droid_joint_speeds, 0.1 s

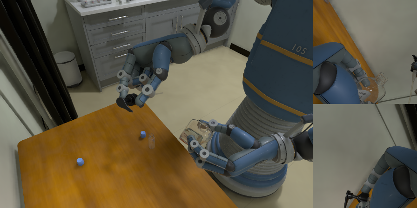R joints 138 -5 22 102 52 39 37, 875 -75 354, 73 49 -48, 48 -87 -15, 12, tips 27 48 198, 29 100 200, 11 72 101, -18 69 90. L joints 113 13 14 114 -37 69 88, 713 44 203, 32 -95 -2, -90 -31 29, 39, tips 26 -40 198, 37 -106 199, 7 -105 199, -22 -103 194. Torso joints 238. Camera 1026 271 679, -40 -61 -69, -84 55 0

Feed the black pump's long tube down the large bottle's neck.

[0.19, 0.24, 0.24, 0.20, -0.47, 0.09, 0.23, 1.00, 0.000, 0.000, 0.000, 0.000, 0.000, 0.000, 0.000, 0.000, 0.000, 0.000, 0.000, 0.000, 0.00, 0.00, 0.00, 0.00, 0.00, 0.00, 0.00, 0.84, 0.000, 0.000, 0.000, 0.000, 0.000, 0.000, 0.000, 0.000, 0.000, 0.000, 0.000, 0.000, 0.000]
